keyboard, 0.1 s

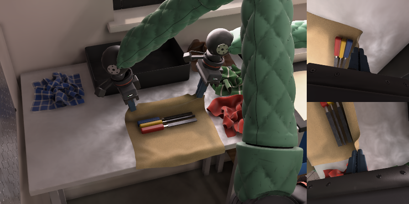R 160 867 1039, -24 97 -4, -22 -1 98, 2. L -71 869 972, 19 98 10, -36 -3 93, 2. Camera 943, 0 66 75, 100 0 0

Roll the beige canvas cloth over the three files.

R> d2 s6 i2 q3 j1 x1 L> d1 s6 i2 e3 x1
